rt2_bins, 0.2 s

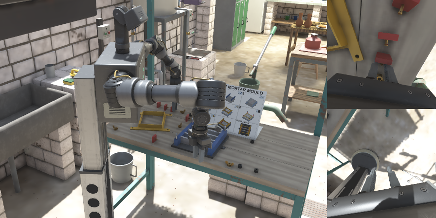R 401 -200 1072, 0 0 -100, 53 -85 0, 32. L 288 687 883, 0 0 -100, 44 90 0, 18. Base. Camera 296 -1504 1933, -4 90 -43, 100 4 1

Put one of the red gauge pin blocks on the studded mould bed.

0 128 128 128 128 128 128 181 128 128 127 128 128 128 214 128 128 128
